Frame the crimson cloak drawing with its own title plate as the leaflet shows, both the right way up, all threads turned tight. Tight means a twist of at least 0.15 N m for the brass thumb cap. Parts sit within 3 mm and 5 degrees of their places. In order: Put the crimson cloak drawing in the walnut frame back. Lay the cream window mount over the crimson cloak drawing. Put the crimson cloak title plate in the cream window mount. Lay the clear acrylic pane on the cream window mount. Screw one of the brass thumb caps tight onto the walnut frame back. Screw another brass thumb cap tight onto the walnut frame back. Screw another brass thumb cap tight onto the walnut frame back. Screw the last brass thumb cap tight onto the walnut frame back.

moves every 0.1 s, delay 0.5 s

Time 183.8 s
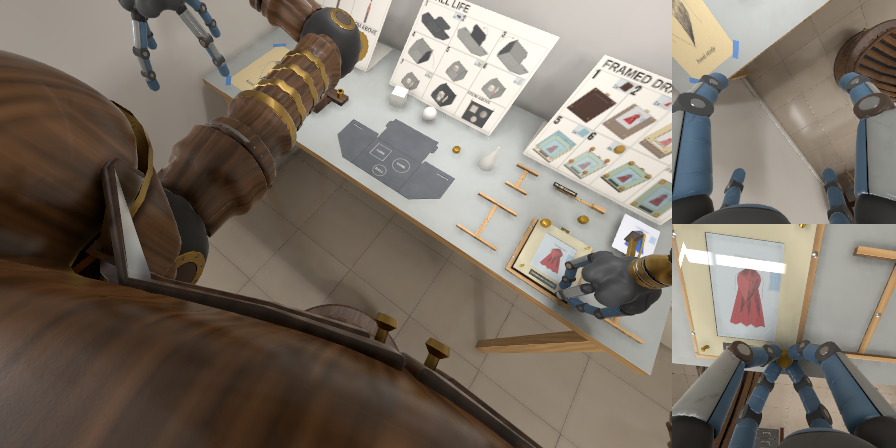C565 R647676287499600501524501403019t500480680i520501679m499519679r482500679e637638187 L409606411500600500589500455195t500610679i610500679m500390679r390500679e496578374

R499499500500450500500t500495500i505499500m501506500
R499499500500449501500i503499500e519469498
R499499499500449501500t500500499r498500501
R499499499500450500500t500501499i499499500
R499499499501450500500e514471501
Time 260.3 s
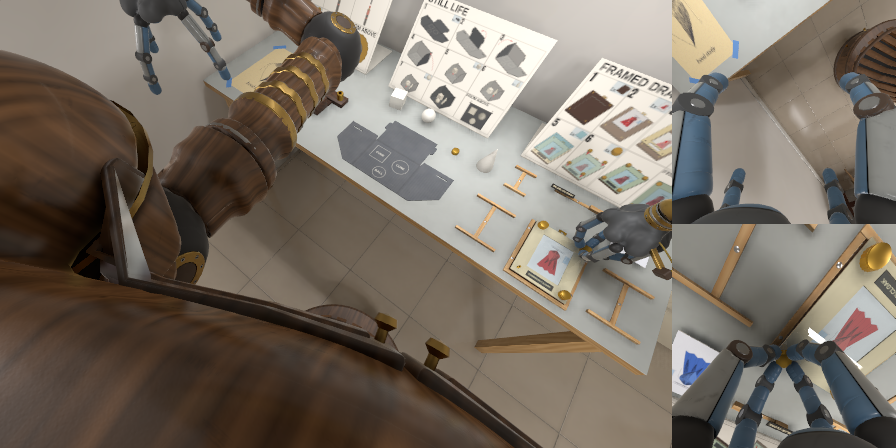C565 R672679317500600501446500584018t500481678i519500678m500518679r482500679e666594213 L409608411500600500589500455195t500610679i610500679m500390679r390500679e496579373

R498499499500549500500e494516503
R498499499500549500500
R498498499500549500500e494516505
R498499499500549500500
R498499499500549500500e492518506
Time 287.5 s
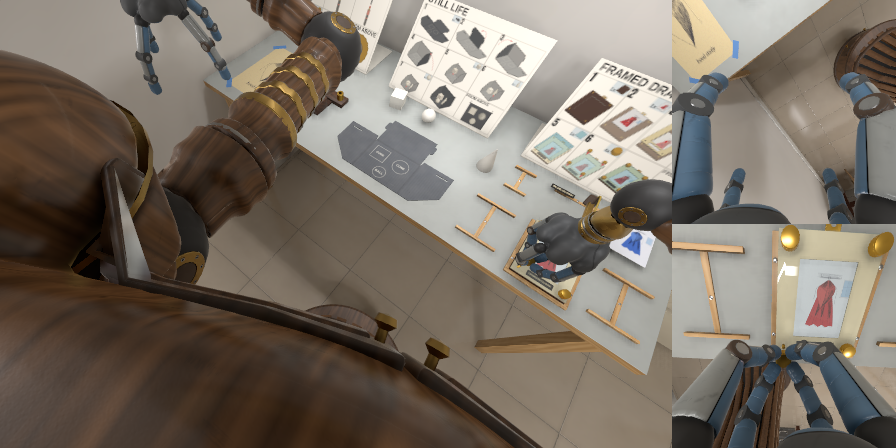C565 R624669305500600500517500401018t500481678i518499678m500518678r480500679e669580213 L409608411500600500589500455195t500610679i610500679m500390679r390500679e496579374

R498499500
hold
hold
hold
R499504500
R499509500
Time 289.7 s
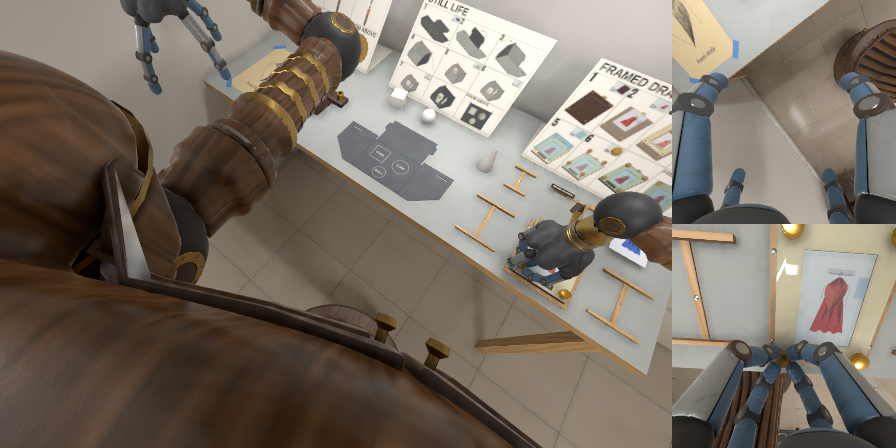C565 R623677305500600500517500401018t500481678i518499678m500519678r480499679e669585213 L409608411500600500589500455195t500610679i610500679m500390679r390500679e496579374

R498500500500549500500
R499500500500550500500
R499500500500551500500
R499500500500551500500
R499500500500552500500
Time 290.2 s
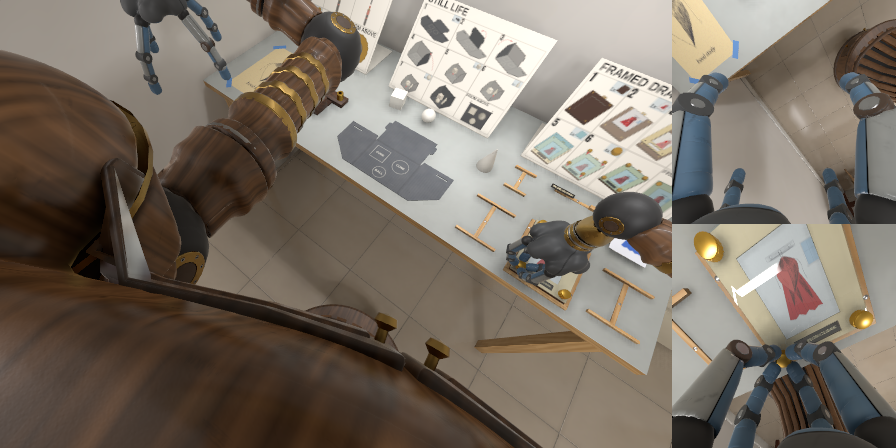C565 R623677305500600500444500417018t500481678i518499679m501518678r481499679e665598210 L409608411500600500589500455195t500610679i610500679m500390679r390500679e496579374

R499500500500552500500i483501491m498484491r518499490
R499500500500551499500
R499500500500551499500
R499500500500552500500
R499500499500552500500
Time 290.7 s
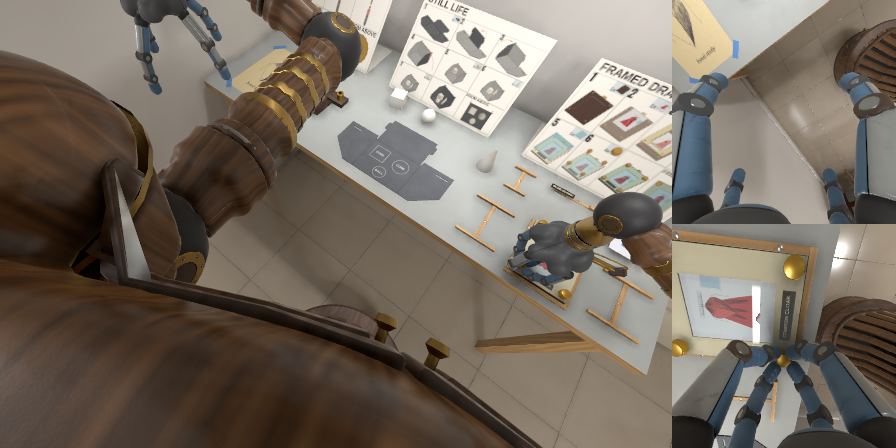C565 R623677305500600501400500499018t500481678i518499678m501518678r481499679e658614207 L409608411500600500589500455195t500610679i610500679m500390679r390500679e496579374

R499500499500552500500e477530506
R500500499500551500500
R500500499499551500500
R500500499499550499500e477524509
R499501499500548499500e489511506
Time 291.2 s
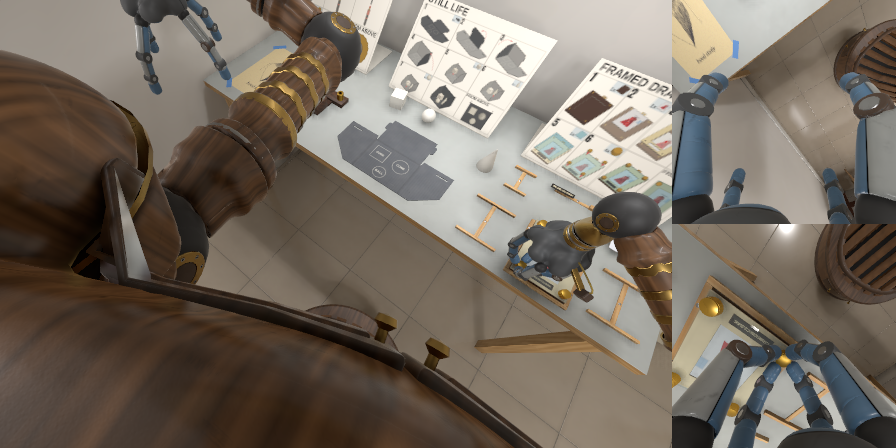C565 R623677306500600500444500583018t500481678i518499679m500518678r480500679e647631207 L409608411500600500589500455195t500610679i610500679m500390679r390500679e496579374

R499500499500547499500e498502503
R499500499500546500500e501500503
R499501499500546500500e501499502
R499500499500546500500i483502490r519498489e501500502
R499500499500546500500e500500502
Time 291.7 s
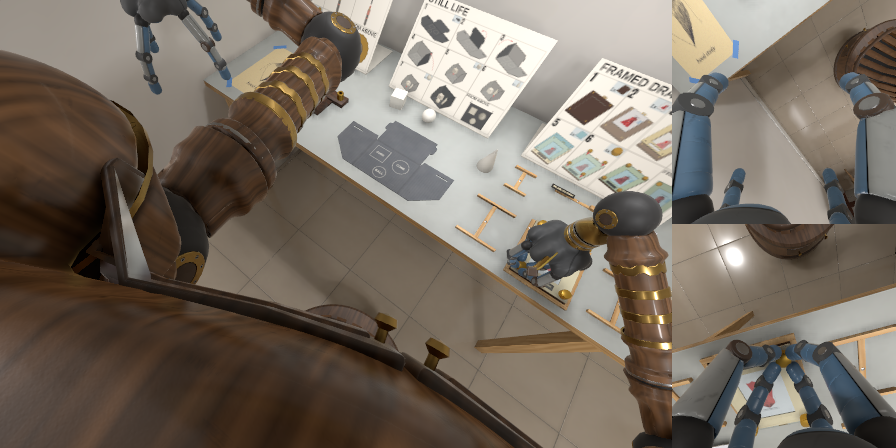C565 R623678305500600500536500593018t500481678i518499679m500519678r480500679e635645209 L409608411500600500589500455195t500610679i610500679m500390679r390500679e496579374

R499500499500546500500e500500501
R499500499500546500500e500500501
R499500499500547500500e501500501
R499500499501547500500e500500501
R499500499501546500500e500500500
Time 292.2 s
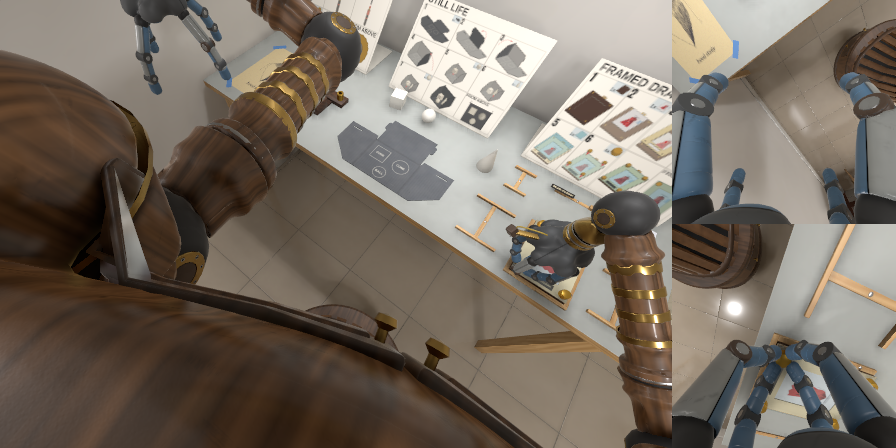C565 R623677305500600500595500531018t500481678i518499679m500519678r480500679e635645209 L409608411500600500589500455195t500610679i610500679m500390679r390500679e496579374

R498500499500546500500e500500501
R498500499500535501500e500500502
R498500499500516501500
R499500499500504500500
hold
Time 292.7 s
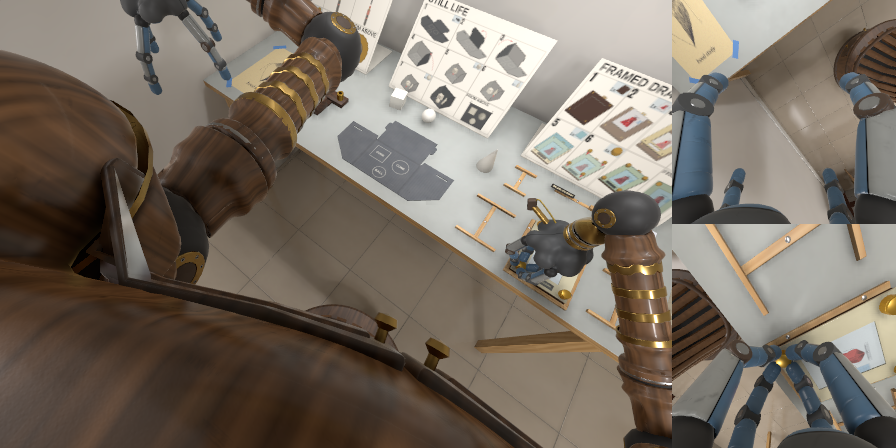C565 R623678305500600500583500445018t500481678i518499678m500519678r480499679e635645209 L409608411500600500589500455195t500610679i610500679m500390679r390500679e496579374

hold
R499501499500498500500t500505497i491501495m500492495r509499495e506494500
R499501499500497500500t500499500i499500500m500499500r501500500e511490499
R499501500500497500500i501500500m500501500r499500500e512489499
R499501500500493500500t500499500i501500500m500501500r499500500e513487499
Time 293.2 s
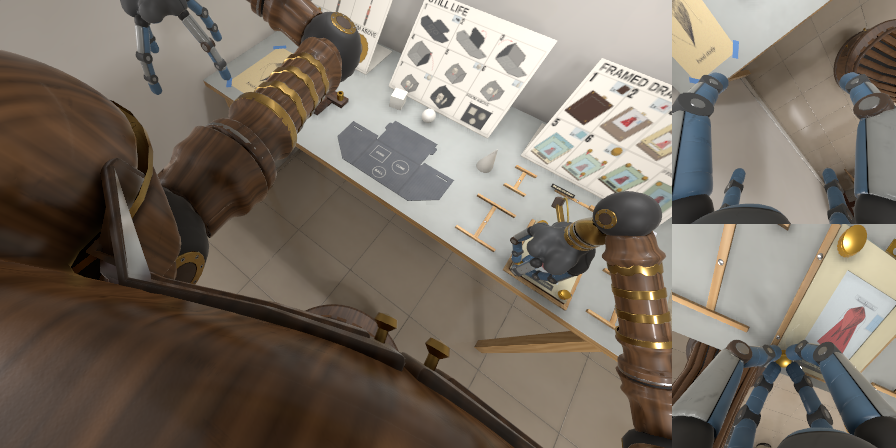C565 R623678305500600500554500416018t500481678i518500678m500518678r481499679e635645209 L409608411500600500589500455195t500610679i610500679m500390679r390500679e496579374

R499501499500475501500t500498500i502500500m500502500r498500500
R499500499500455501500t500497500i502499500m500502500r497500500e526470497
R500499499500447500500t500494500i506499499m501506500r495500500
R500499499500446500500t500496500i506500499m501506499e526465500
R500499499500447501500i505501500m501504500r497501500
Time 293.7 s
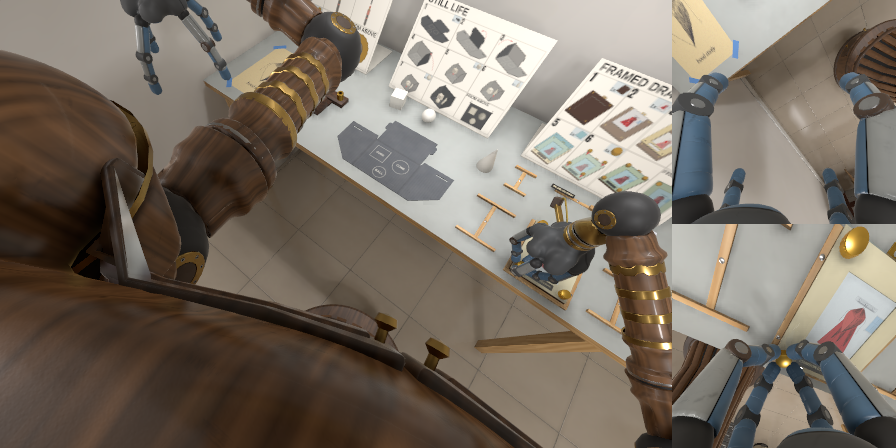C565 R623678306500600500559500419022t500480678i520500679m499521679r479499679e640640208 L409608411500600500589500455195t500610679i610500679m500390679r390500679e496579374

R500499500500449501500e521467502
R500499500501449501500
R500499499500449501500
R499499499500449501500e516469506
R499499499500450501500
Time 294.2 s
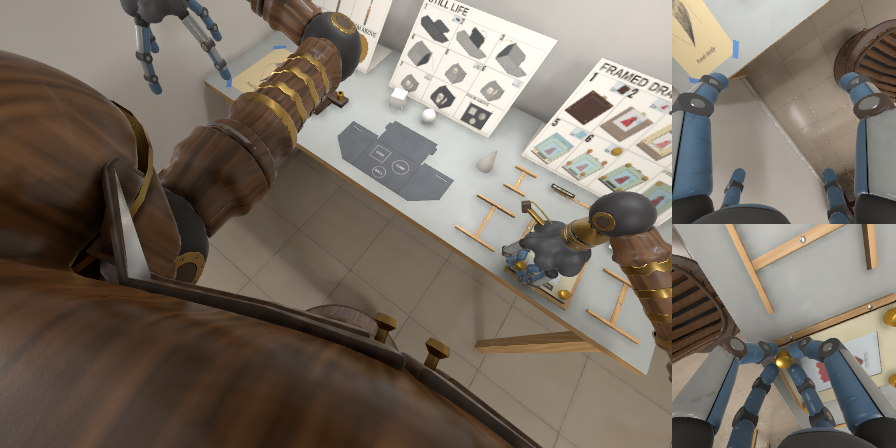C565 R623678305501600499600499490033t500474678i526500678m500526678r474499679e653623207 L409608411500600500589500455195t500610679i610500679m500390679r390500679e496579374

R500498499500452500500
R500498500500456500500e507484504
R499499499500458501500
R499500499500456501500
R499499500500453500500
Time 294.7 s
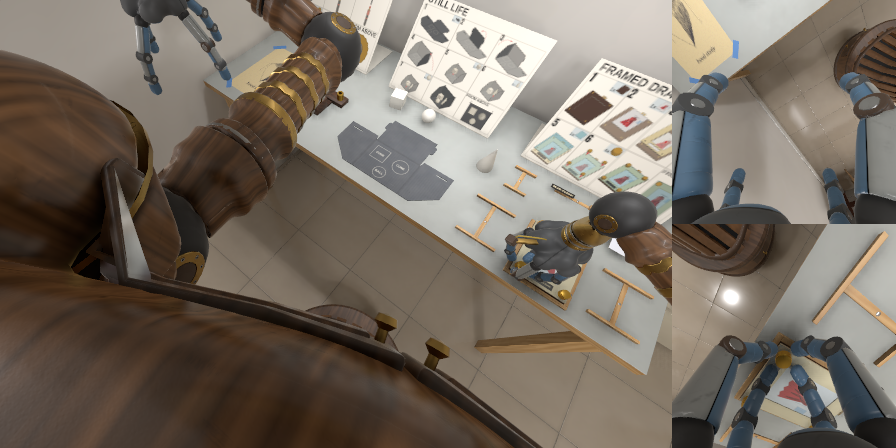C565 R623678305500600500563500577034t500474678i527500679m500527679r473500679e662605209 L409608411500600500589500455195t500610679i610500679m500390679r390500679e496579374

R500499499500451500500
R500499499500451500500
R499499499500452500500e507475508
R499499499500452500500
R499499500500451500500
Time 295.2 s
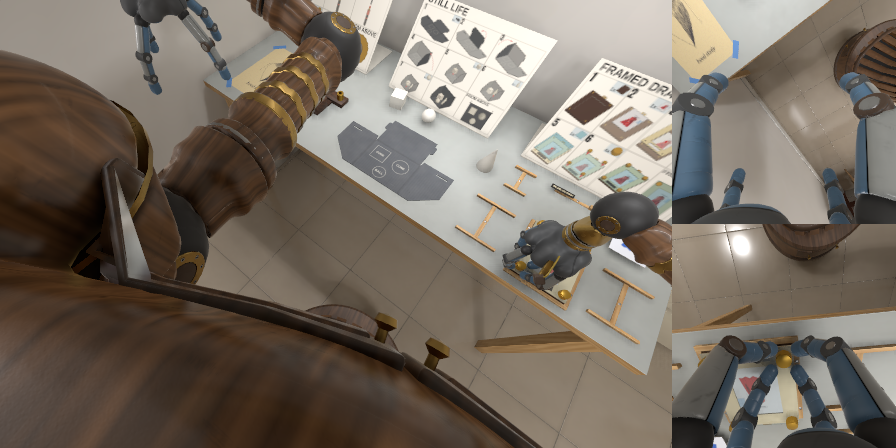C565 R623678305500600500482500598034t500474678i527500679m500527679r473500679e666595211 L409608411500600500589500455195t500610679i610500679m500390679r390500679e496579374

R499499500500451501500
R500499499500452500500e503478511
R500499499500452500500
R499498499500451500500
R499499499500451500500e502479510
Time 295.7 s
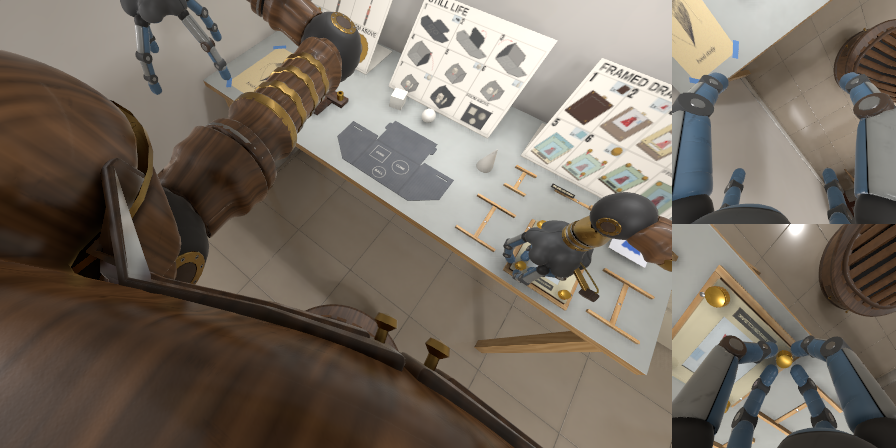C565 R623678305501600500410501544034t500474678i527500679m500527679r473500679e669582216 L409608411500600500589500455195t500610679i610500679m500390679r390500679e496579374

R499499500500452500500
R499499500500452501500
R499499499500451501500
R500499499500451500500e500481511
R500499499501452500500
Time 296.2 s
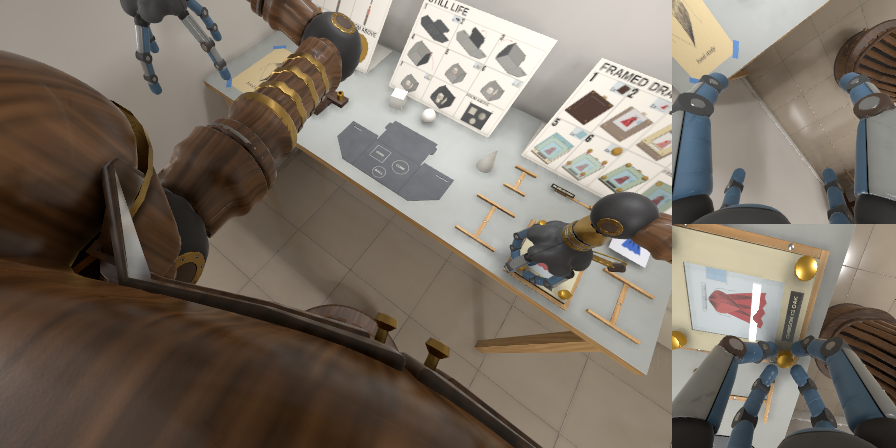C565 R623678305500600500412500453034t500474678i527500679m500527679r473500679e671569220 L409608411500600500589500455195t500610679i610500679m500390679r390500679e496579374

R500499500501463500500
R499500499500482500500
hold
hold
R499499499500502500500t500502500i497500500m500497500r503500500
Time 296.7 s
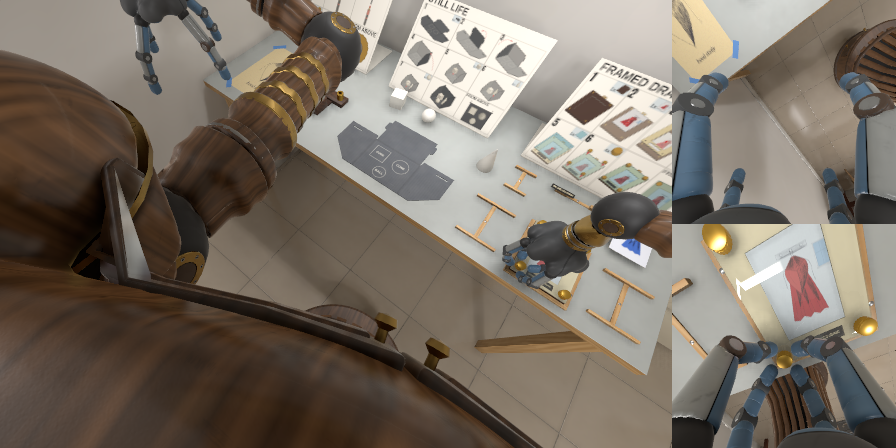C565 R623679305500600500485500401034t500474678i527500679m500527679r473500679e670560225 L409609411500600500589500455195t500610679i610500679m500390679r390500679e496579373

R499499499500503500500t500504500i495500500m500495500r505500500
R499499499500503500500m500495500r506500500
R500499499500507500500t500504501i495500500m500495500r506500500
R500500500500523500500t500504501i495500500m500495500r506500500
R499500500500539500500t500505500i495500500m500494500r501500499e501514495
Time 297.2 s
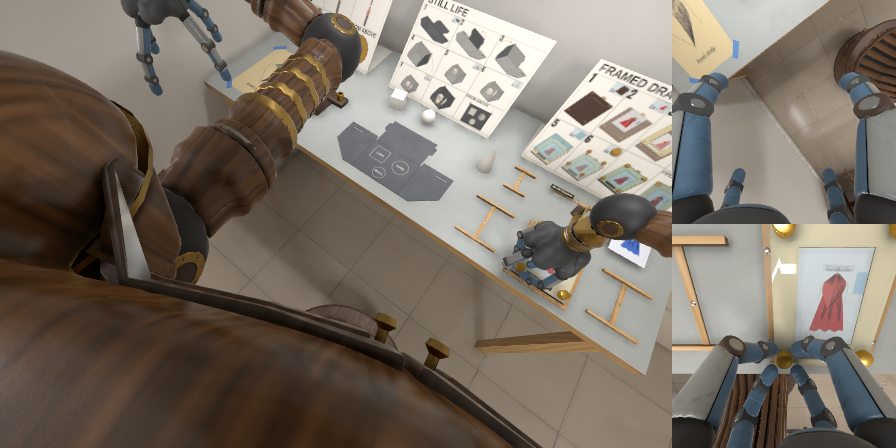C565 R623679305500600500510500401034t500474678i527500679m500527679r473500679e670559226 L409609411500600500589500455195t500610679i610500679m500390679r390500679e496580373

R499500499500546500500t500506500i499500500m499499500
R499499499500547500500t500502499i497500498m499496498r505499498
R499499499500547499500t500506496i491500495m499491495r511499496
R499500499500548499500t500509494i485500492m499484491r516500493e500518494
R499499500500549500500t500511493i484501491m499483490r517500491
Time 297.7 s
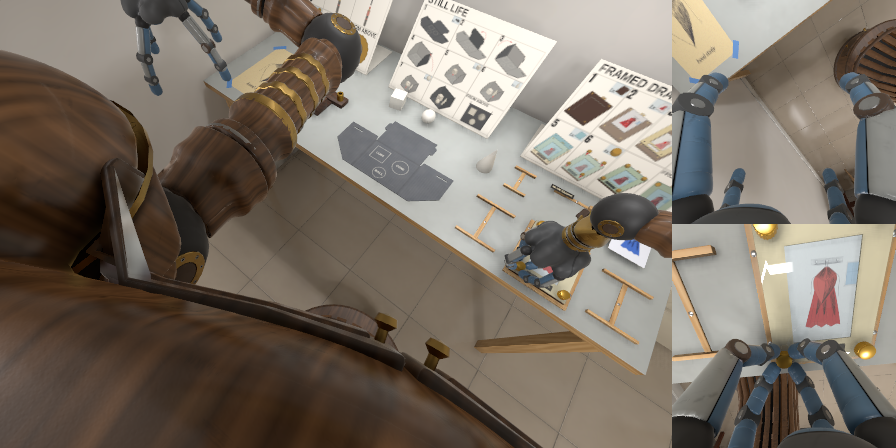C565 R623679305500600500484500401022t500480679i521500679m501522680r480500680e671562224 L409609411500600500589500455195t500610679i610500679m500390679r390500679e496580373

R499499499500550500500t500510494m499484491
R499499499500550500500r515500492
R499499499500549500500t500510495e497520496
R499498500500549500500
R499498500500549499500
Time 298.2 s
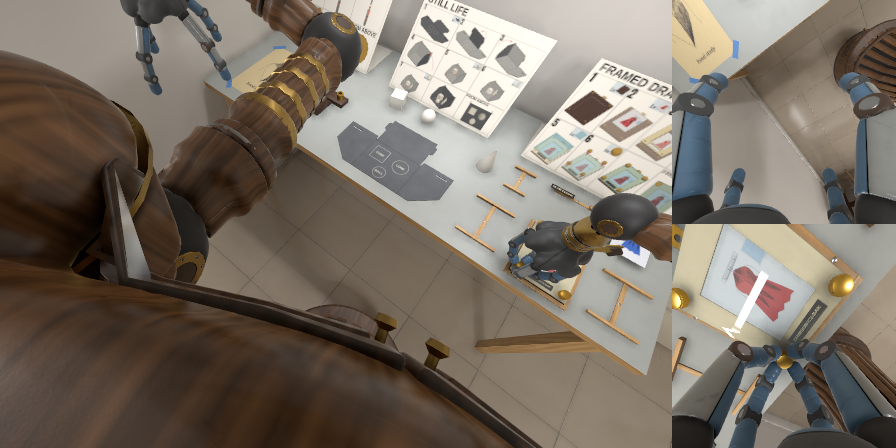C565 R623678305500600500412500453018t500482679i520500679m501520679r482500679e670572219 L409608411500600500589500455195t500610679i610500679m500390679r390500679e496579374

R499499500500549499500
R499499500500549500500e495523496
R499499500500549500500
R499499500500549500500
R498499500500549500500
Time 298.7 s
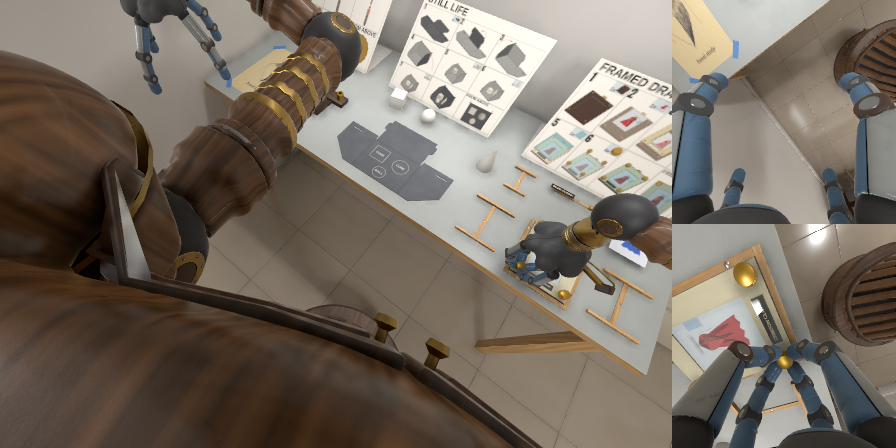C565 R623679305500600500410500544018t500482679i519500679m501519679r482500679e669584214 L409608411500600500589500455195t500610679i610500679m500390679r390500679e496579374

R498499500500549500500e491526498
R499499500500550500500
R499499500500550500500
R499499500500550500500e488528498
R499499500500551500500
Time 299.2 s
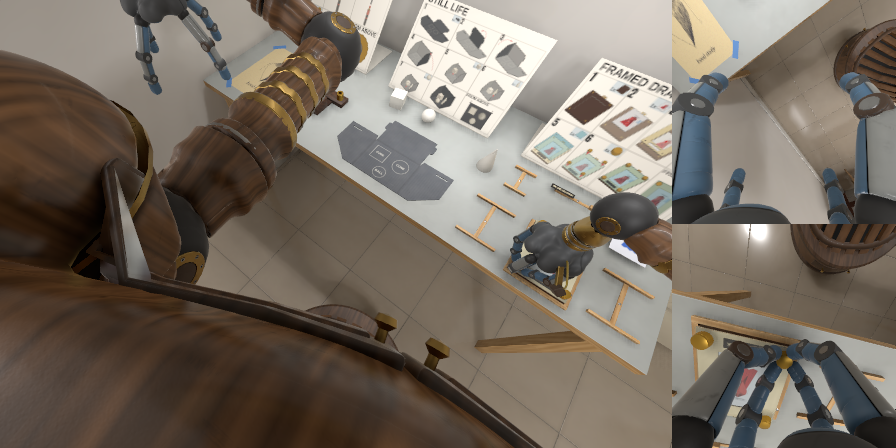C565 R623678305500600500483500599018t500482679i519499679m501519679r482500679e665599210 L409608411500600500589500455195t500610679i610500679m500390679r390500679e496579374

R499499500500552499500
R499499500500552499500e483530500
R499499500500551500500
R499499499500551500500e480531501
R499499499500552499500
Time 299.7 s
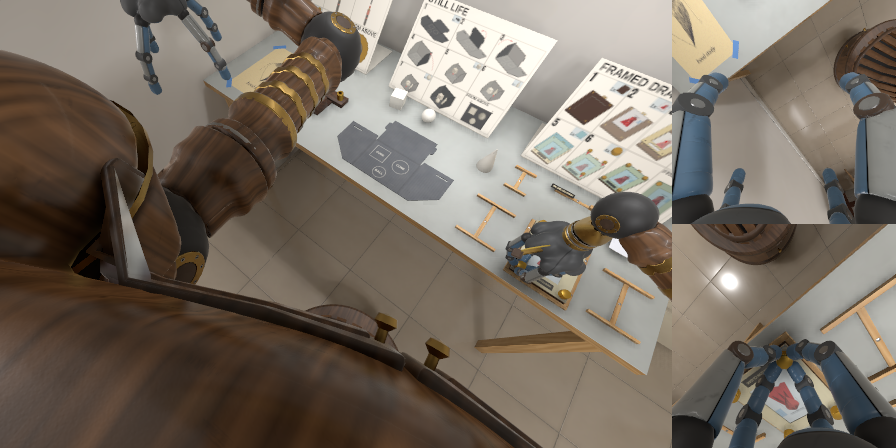C565 R623678305500600499571501571018t500482679i519499679m501519679r482500679e658614207 L409608411500600500589500455195t500610679i610500679m500390679r390500679e496579374

R499499499500554499500i485503492m498485492r515499492e475533504
R499499499500554499500
R499499500500553499500e471532508
R499499500500538499500
R499499499500516499500
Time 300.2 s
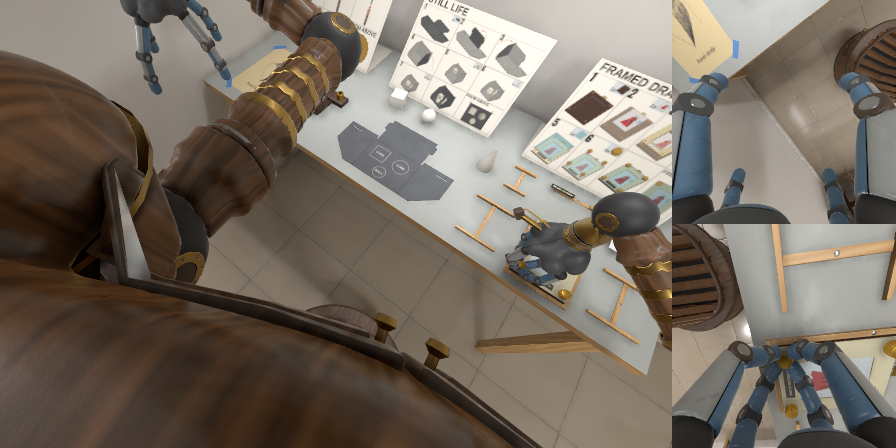C565 R623678305499600499598501479018t500482679i519499679m501519679r482501679e647632207 L409608411500600500589500455195t500610679i610500679m500390679r390500679e496579374

hold
hold
R499498499500498500500t500507496i489501495m499490495r510500495e508492501
R499497499500495500500t500502499i497500499m500498499r502500499e516485500
R500497499500485500500t500499500i501500500m500501500r499500500e523477498
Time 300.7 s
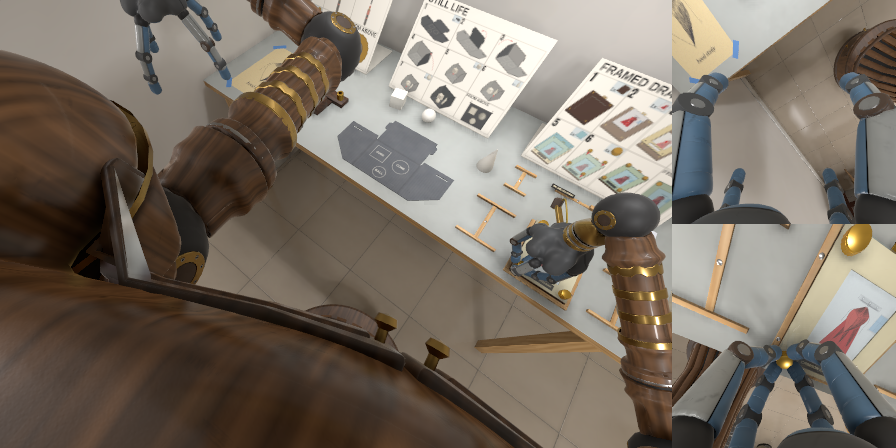C565 R623679305499600500548500412018t500482679i519500679m501519679r482500679e634645208 L409608411500600500589500455195t500610679i610500679m500390679r390500679e496579374

R499498499500476500500t500498500i501500500m500501500r499500500
R499498499500472500500i502500499m501501499r499500499e518478499
R499498500501466500500t500498499i502499499m501502499r498501499
R500499500501457501500t500494500i506499499m501506499r493501499e522472500
R500499499500451501500m500506499r492501499
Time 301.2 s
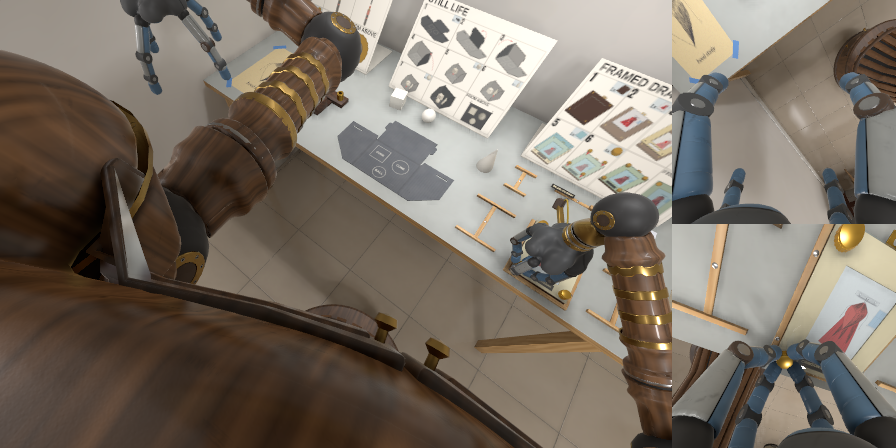C565 R623678305500600500553500415020t500481679i520500679m501521679r481500679e640639208 L409608411500600500589500455195t500610679i610500679m500390679r390500679e496579374

R500499499500449500500i503500500m499504500r494500500e522467503
R500499499500449500500m499501501r498500501
R500499499500449501500m499499501
R499499500500450501500r501500500e516470505
R499499499500450501500
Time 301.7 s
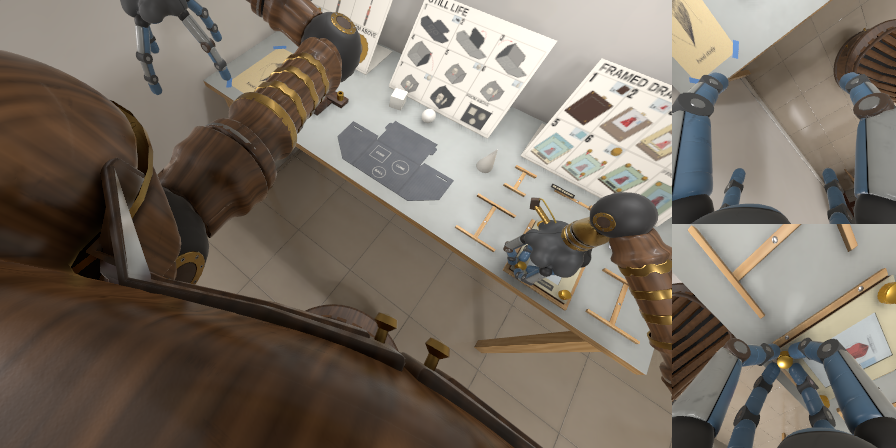C565 R623678305500600500595500468030t500476679i525500678m501525679r476500678e652625207 L409608411500600500589500455195t500610679i610500679m500390679r390500679e496579374

R500499499500452501500
R500499500500456500500e511475507
R499498500500458500500e507484506
R499499499500455501500
R500499499500451501500
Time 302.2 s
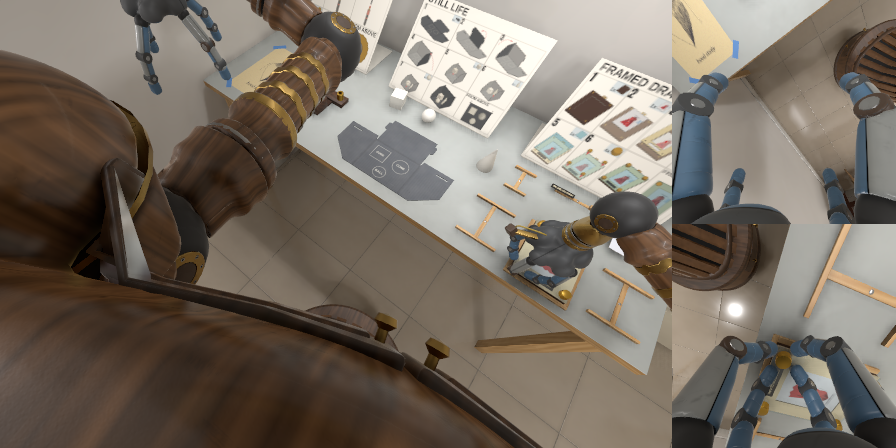C565 R623678306501600500580500560034t500474679i527500678m500527679r473500679e661608209 L409608411500600500589500455195t500610679i610500679m500390679r390500679e496579374

R500499499500450500500
R499499499500450500500
R499499500500450500500e507475511
R499499499500451500500
R499499499500452500500
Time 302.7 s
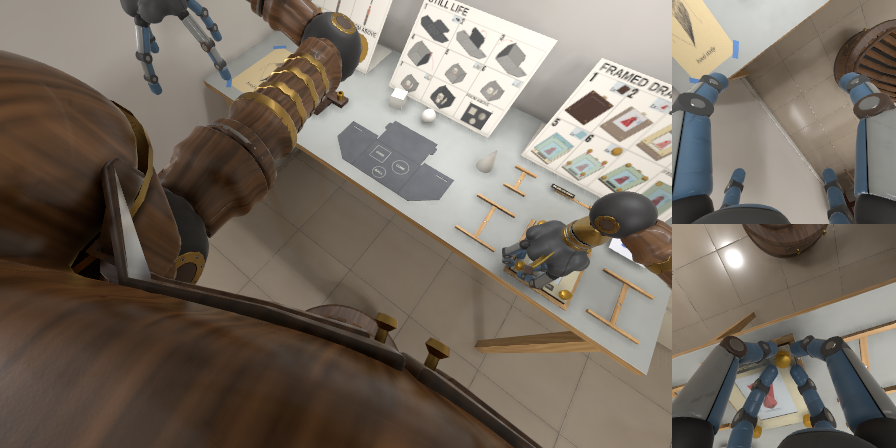C565 R623678305500600500504500600034t500474679i527500678m500527679r473500679e665597211 L409608411500600500589500455195t500610679i610500679m500390679r390500679e496579374

R499499499500452500500e504478511
R499499500500452501500
R500499500500452501500
R500499499500452500500e503477510
R499499499500452500500
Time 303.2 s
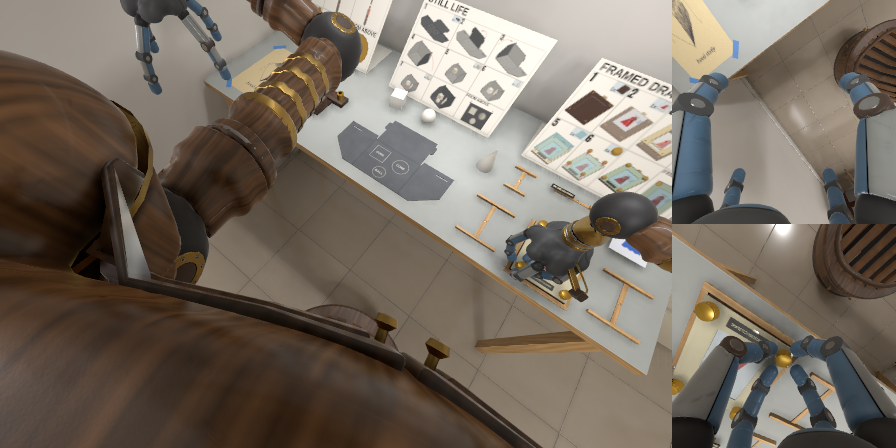C565 R623678305501600500421501561034t500474679i527500678m500527679r473500679e669583215 L409608411500600500589500455195t500610679i610500679m500390679r390500679e496579374

R499499499500452500500
R500499499501451500500
R500499499501451500500e500480511
R499498499500452500500
R499498499500452500500
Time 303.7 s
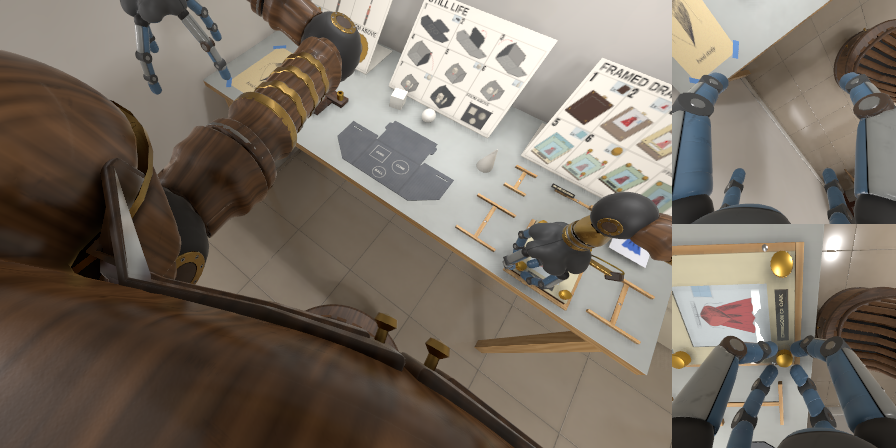C565 R623678305500600500404500473034t500474679i527500678m500527679r473500679e670571220 L409608411500600500589500455195t500610679i610500679m500390679r390500679e496579374

R499499500500452500500
R499499500500460500500
R500499499500479500500
R499499499500494501500
hold
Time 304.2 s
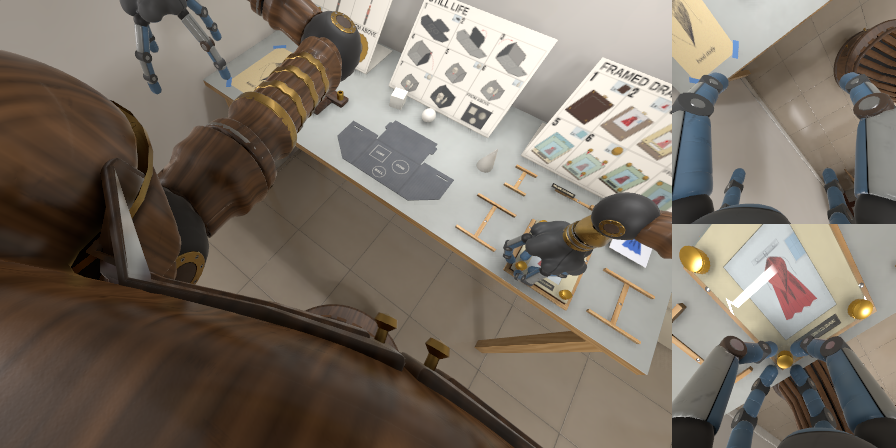C565 R623678305500600500464500407034t500474679i527500678m500527679r473500679e670560225 L409608411500600500589500455195t500610679i610500679m500390679r390500679e496579374

hold
R500500499500501499500t500505500i497500501m500495500r504500500
R500500499500502499500i496500501m500494500r505500500
R499500499500504500500t500505500i495500500m500494499
R499499500500508500500t500505500i494500500m500493499r505500500
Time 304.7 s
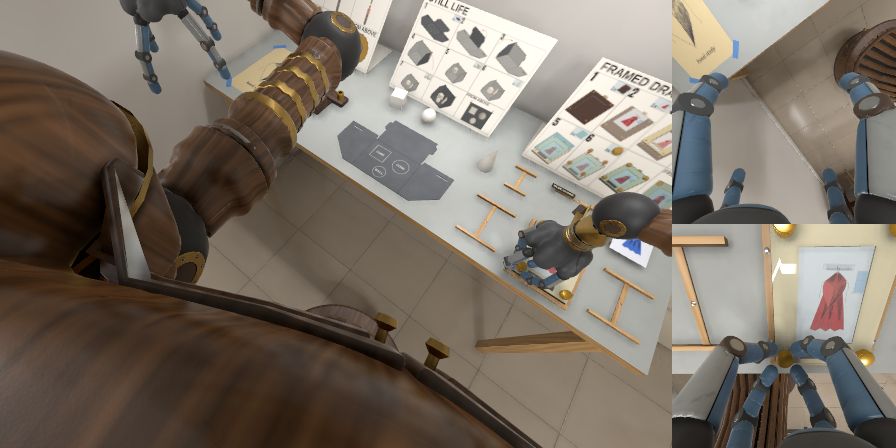C565 R623678305499600500510500401034t500474679i527500678m500527679r473500679e670557226 L409608411500600500589500455195t500610679i610500679m500390679r390500679e496579374

R499499500500523500500t500505500i494500500m500498500r505500500e501506499
R499499499500538500500t500506500i499500500r505500500
R499500499500546500500t500500499m500499499r506500500
R499500499500547500500t500503498i494501497m499494497r503499498
R499500499500547500500t500507496i487501495m500489495r507499496e500518494
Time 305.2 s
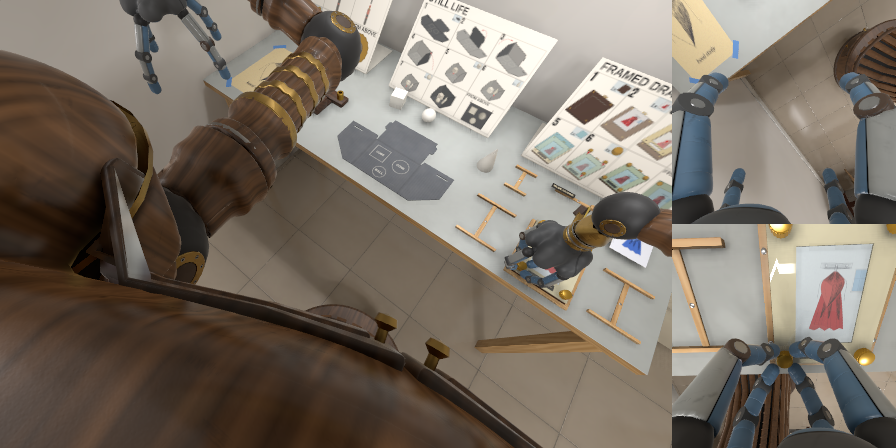C565 R623678305500600500505500400023t500479679i523500679m500522679r477500679e670558226 L409608411500600500589500455195t500610679i610500679m500390679r390500679e496579374

R499500499500549500500t500511494i482501491m500484492r512499492
R499499499500549499500t500512494i482502490m500483491r514500492
R498499499500549499500i483502491
R499499500500549500500e498521495
R499498500500549500500
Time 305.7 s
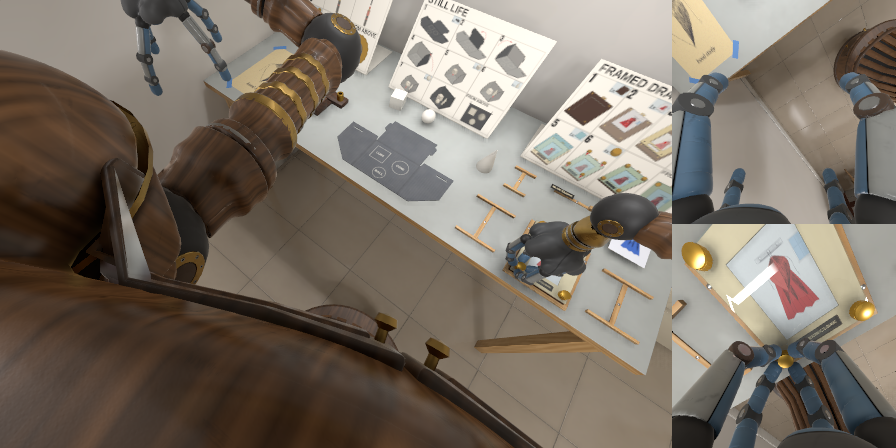C565 R623679305499600500435500424020t500481679i522499680m500521680r482500679e671567221 L409609411500600500589500455195t500610679i610500679m500390679r390500679e496580373

R499498499500549500500
R498499500500550500500
R498499500500550499500e496522497
R499498500500549499500
R498499500500549500500
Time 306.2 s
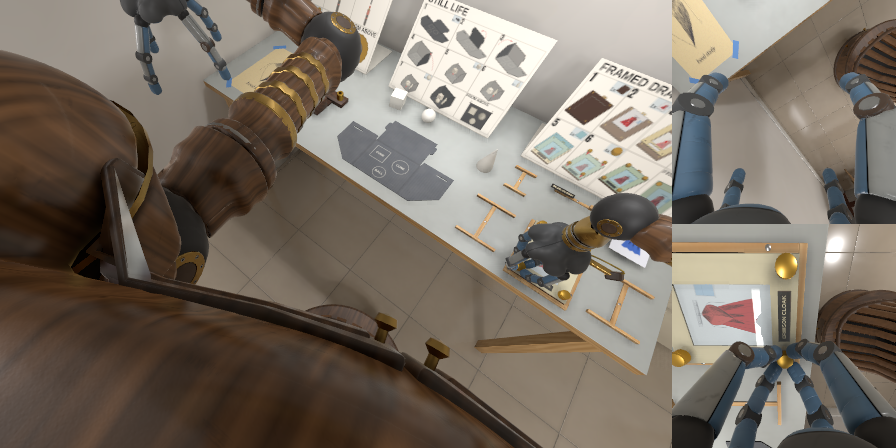C565 R623678305500600500400500507018t500483679i520499679m500520679r482501678e670578217 L409608411500600500589500455195t500610679i610500679m500390679r390500679e496579374

R498499501501549500500
R499499501501549500500i483505491m501484492r514499492e493523496
R499499501500549499500
R499499501500549499500
R498499500500550500500
